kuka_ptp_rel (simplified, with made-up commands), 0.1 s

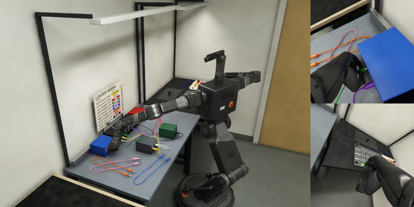R joints 72 90 -81 122 65 -51 36, 397 -388 1000, 1 0 -100, 100 8 1, 16, tips 17 25 106, 17 69 107, 6 44 74, -10 40 66, -22 39 60. L joints 75 84 -111 65 80 -47 119, 326 733 850, 40 -15 -90, 45 -83 34, 1, tips 13 -36 105, 19 -58 107, 7 -45 63, -10 -43 56, -22 -41 51. Torso joints 357. Base. Camera -1085 1391 1947, 72 -54 -43, -60 -80 -1

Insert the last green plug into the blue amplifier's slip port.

R: PTP_REL {A1 -0.01, A2 0.06, A3 -0.01, A4 0.03, A5 0.01, A6 0.05, A7 -0.02}
R: GRIP(16.6)
L: PTP_REL {A1 -0.05, A2 -0.33, A3 0.10, A4 -0.57, A5 0.31, A6 -0.05, A7 -0.36}
L: GRIP(0.0)
L: SET_thumb({thumb_x 0.1, thumb_y -0.4, thumb_z -1.2})
L: SET_index({index_x -0.5, index_y -0.5, index_z 2.0})
